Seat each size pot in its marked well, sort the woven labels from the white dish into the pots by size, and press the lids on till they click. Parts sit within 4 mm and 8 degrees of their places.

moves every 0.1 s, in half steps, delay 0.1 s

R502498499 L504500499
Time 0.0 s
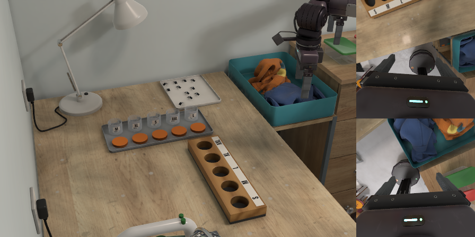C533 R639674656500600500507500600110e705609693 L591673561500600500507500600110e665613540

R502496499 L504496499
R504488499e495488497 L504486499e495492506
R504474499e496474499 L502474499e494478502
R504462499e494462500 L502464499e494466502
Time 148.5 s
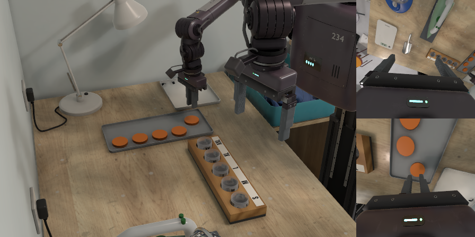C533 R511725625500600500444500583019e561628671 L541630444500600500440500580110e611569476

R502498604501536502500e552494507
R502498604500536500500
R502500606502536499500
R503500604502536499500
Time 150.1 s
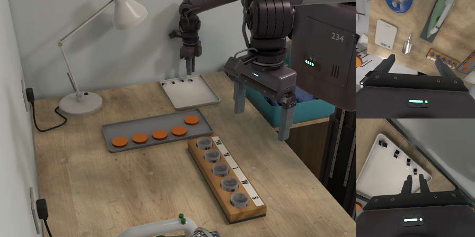C533 R511735705500600499545500589019e568632672 L541630444500600500440500580110e611570476

R504508499
hold
hold
hold
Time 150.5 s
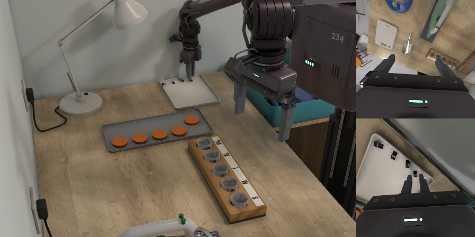C533 R511738705500600500547500588019e567633672 L541630444500600500440500580110e611570476

hold
hold
hold
R504498499
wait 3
R502508499
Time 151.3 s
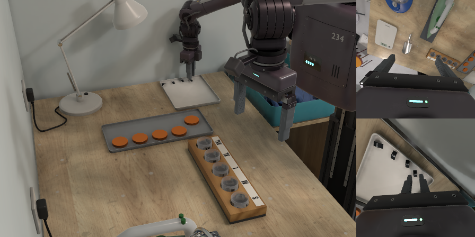C533 R511738705500600500547500588019e567633672 L541630444500600500440500580110e611570476

R501518497
R501520497
R502514499
R502506499
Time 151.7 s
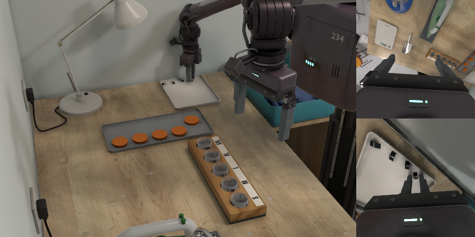C533 R511742705500600500547500588019e566634672 L541630444500600500440500580110e611570476

hold
hold
R504498499501500502481
hold
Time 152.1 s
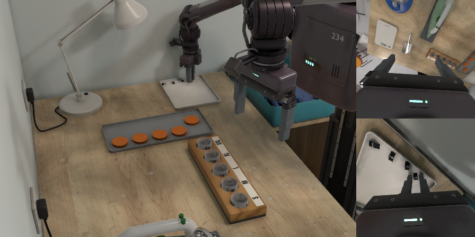C533 R511743705500600500547500588019e566635672 L541630444500600500440500580110e611570476

hold
hold
R502498499
hold
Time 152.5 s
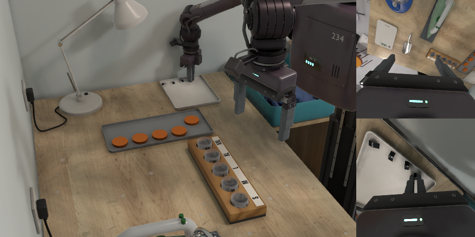C533 R511743705500600500547500588004e566635672 L541630444500600500440500580110e611570476

hold
hold
R502476499
R501452497
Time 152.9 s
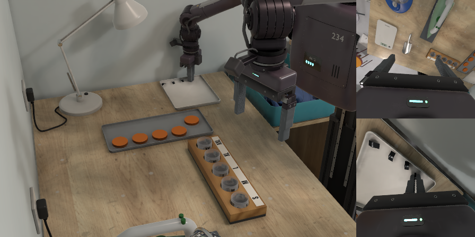C533 R511742705500600500547500588004e566635672 L541630444500600500440500580110e611570476

R504434492
R504428480
R505446448
R501468418
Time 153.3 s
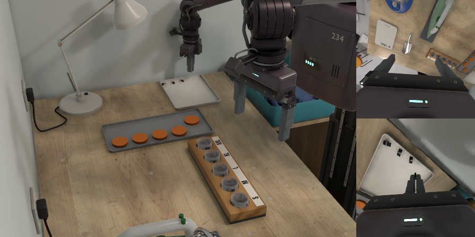C533 R511729701499600500547500588004e571629673 L541630444500600500440500580110e611570476

R502486399500494500500e520486498
R501496391499486498500
R502500388497480499500
R502500388498476501500
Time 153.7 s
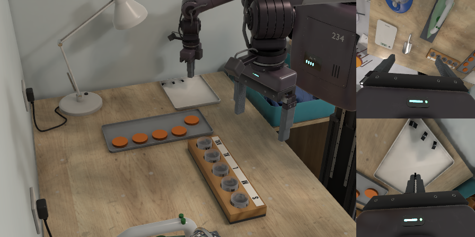C533 R510726679500600501540499591004e577626673 L541630444500600500440500580110e611570476

R502498388498474501500
R500498389498474501500e481508500
R500498389500472500500e473510500
R501498391500472500500e460508498
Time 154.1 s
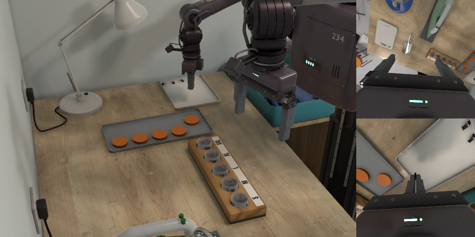C533 R510726655500600500522500598004e576626673 L541630444500600500440500580110e611570476

R502498388500472500500e448506495
R502500388500474500500e437508493
R503500390500474500500e427508487
R505498389498472501500e423506480
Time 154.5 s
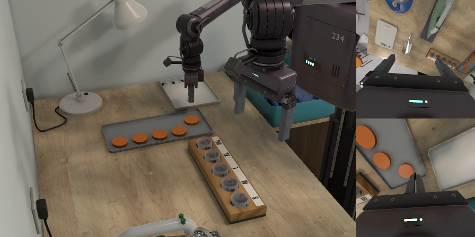C533 R510726630500600501501499600004e566628672 L541630444500600500440500580110e611570476

R507498389498472501500e416506474
R509498390500474500500e407510464
R514498391500474500500
R518498390499472498500
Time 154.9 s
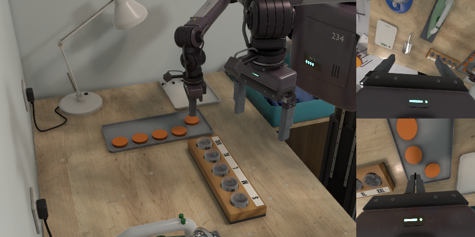C533 R511726606500600501480499598004e548630666 L541630444500600500440500580110e611570476

R522498390497472499500
R524498392498474501500
R527498393500474500500
R531498392500472500500e411498396
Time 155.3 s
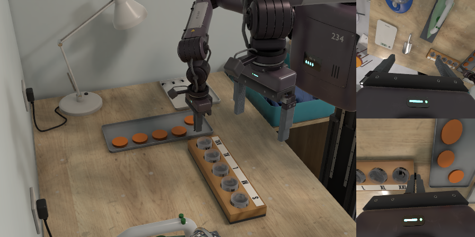C533 R516726582500600500460500592004e526630652 L541630444500600500440500580110e611570476

R535498392498472501500e425496387
R536496394498472501500
R540498395500474500500
R541498397500474500500
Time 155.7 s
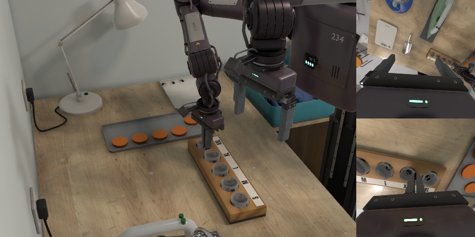C533 R523726558500600500442500581004e510630628 L541630444500600500440500580110e611570476

R543498396500472500500e472500372
R543498396500472500500
R541498397498472501500
R541498397498472501500
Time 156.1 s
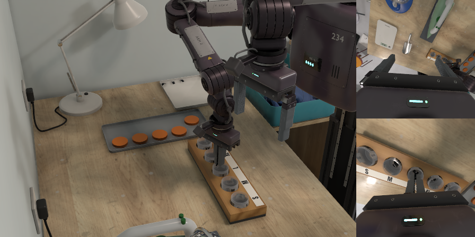C533 R531726535500600501426500568004e503631600 L541630444500600500440500580110e611569476

R541498397500474500500
R540498399500474500500e524498392
R534500414498478501500
R526500431498484501500
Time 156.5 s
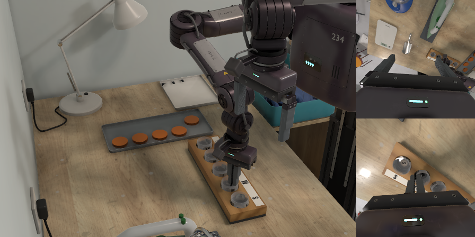C533 R540726513500600501414500552004e507632575 L541630444500600500440500580110e611569476

R520504456
R510506480
R505504494
hold
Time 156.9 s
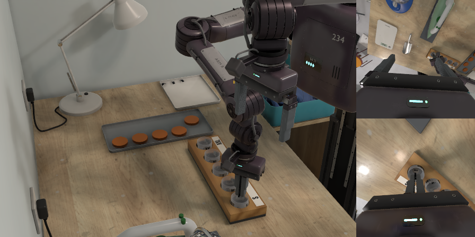C533 R543727504500600500412500547004e511633565 L541630443500600500440500580110e611569476

hold
R501498502500498500500
hold
R501498502500500500500
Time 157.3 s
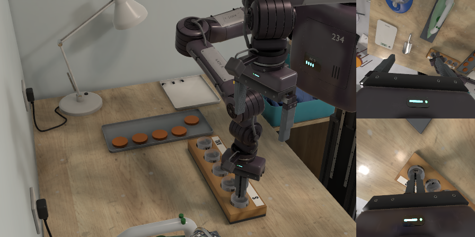C533 R543727504500600500412500547004e511633565 L541630444500600500440500580110e611569476

hold
hold
R499500503
R499500504
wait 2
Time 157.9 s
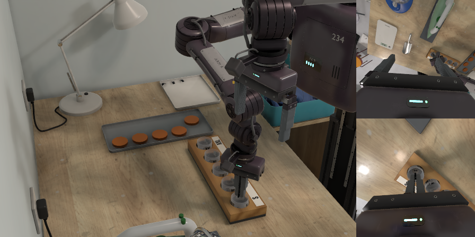C533 R543728504500600500412500547004e511633565 L541630444500600500440500580110e611569476

R501498502
hold
R501506502
R501520502
R501530502
R503534503
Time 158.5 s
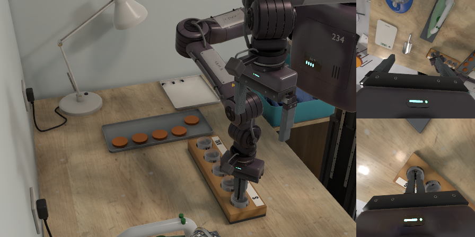C533 R543731505500600500412500547004e511634565 L541630444500600500440500580110e611569476

R503528501
R501520502
R501510502500500500510
hold
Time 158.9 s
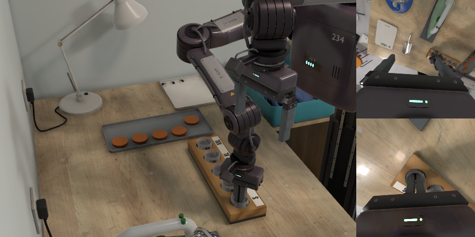C533 R543736505500600500412500547004e512638564 L541630444500600500440500580110e611569476

hold
hold
hold
hold
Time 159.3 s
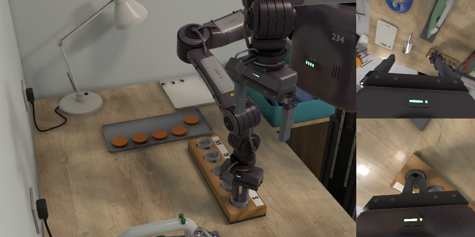C533 R543736505500600500412500547014e512638564 L541630444500600500440500580110e611569476

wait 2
R501478502
R501456504e495472504
R501450508
R499456517
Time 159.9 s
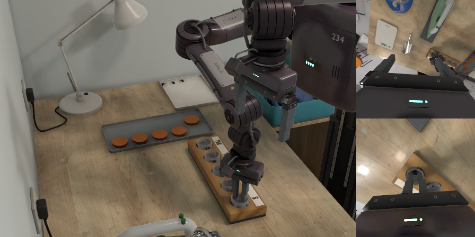C533 R543730505500600500412500547014e511635565 L541630444500600500440500580110e611569476

R491472545500508500500
R481486573500516500505
R475494594500524500500
R474498605500530500500e474494603
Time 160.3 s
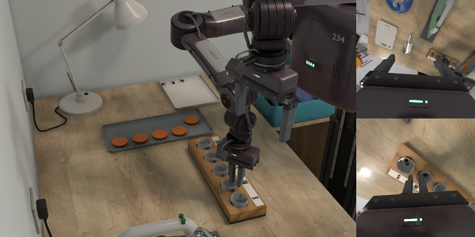C533 R540725516500600500416500554014e507632574 L541630443500600500440500580110e611569476

R474500609500534500500
R474500609500534500500
R476500608500534500500
R476500608502534499500
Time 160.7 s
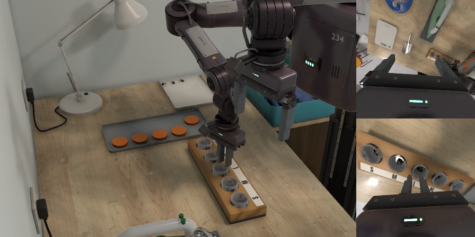C533 R533725540500600499432501573019e503631599 L541630444500600500440500580110e611569476

R475500607502532499500
R473498607500532500500e540490621
R473498607500534500500
R475498607500534500500
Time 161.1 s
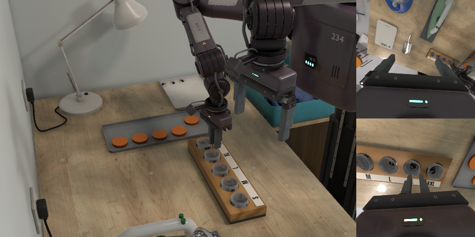C533 R527725563500600499453501588019e509631627 L541630444500600500440500580110e611569476

R476500608503534501500
R474500609503534501500
R473498607500534500500
R475498607500532500500
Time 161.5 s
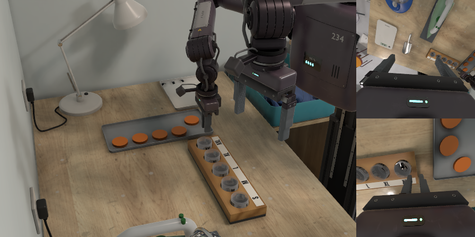C533 R521725587500600500477500597019e527630653 L541630444500600500440500580110e611570476

R475500607502532499500e596500560
R475498607503534501500e592502546
R475498607501534502500e588502533
R475498607500534500500e575498525
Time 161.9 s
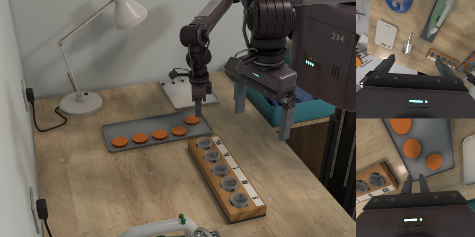C533 R515725611500600500502500600019e550630667 L541630444500600500440500580110e611570476

R475500607500534500500
R475500607502534499500e538482509
R472498605503532501500e528476504
R472498605501532502500e522488504
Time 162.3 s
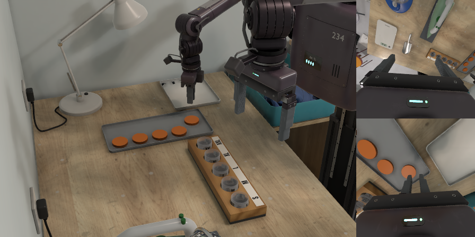C533 R509725634501600500528500596019e565628672 L541630444500600500440500580110e611569475

R475498607500534500500e518500503
R475498607500534500500e507500502
R475498607503532501500e496500499
R475498607503534501500e489502499
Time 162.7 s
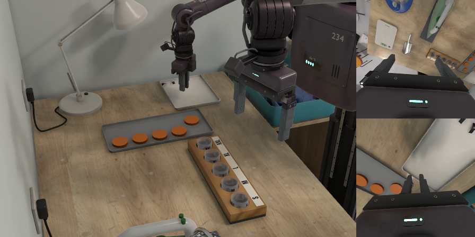C533 R503725658500600499551500586019e569626672 L541630444500600500440500580110e611570476

R474498605500534500500
R474498605500532500500
R474498605503532501500
R476500604503534501500
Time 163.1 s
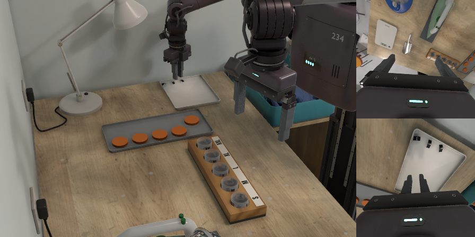C533 R497726681500600499571500571019e565627672 L541630444500600500440500580110e611570476

R480512595500534500500
R484528576500532500500
R489544545503528501500
R497552516503520501500
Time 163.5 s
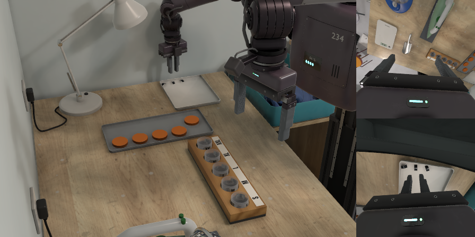C533 R492730700500600499586500551019e553629669 L541630444500600500440500580110e611570476

R503540501503510501500
R504522501
R504508501
hold
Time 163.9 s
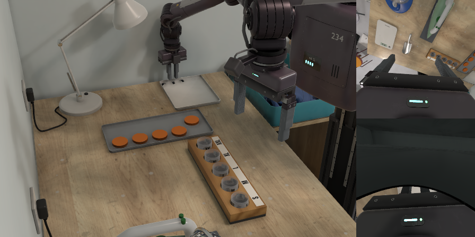C533 R492738701500600500589500545019e549631667 L541630444500600500440500580110e611570475

hold
R501498497
hold
R503498497
R505498494
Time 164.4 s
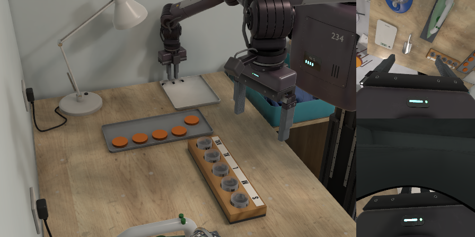C533 R492738701500600501589500545019e548632667 L541630444500600500440500580110e611570476

hold
hold
R503508497
R503518497498500501500
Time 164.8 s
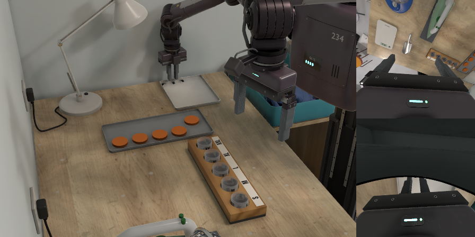C533 R492739700500600501589500545019e549631667 L541630444500600500440500580110e611570476

R503518495
R503512497
hold
hold
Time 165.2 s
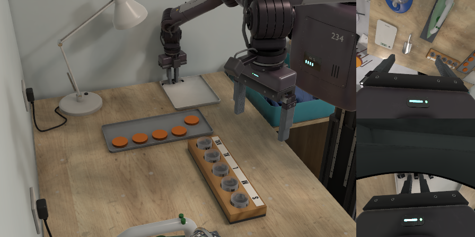C533 R492743700500600500589500545019e547633666 L541630444500600500440500580110e611570476

R504498499500500500481
hold
hold
hold
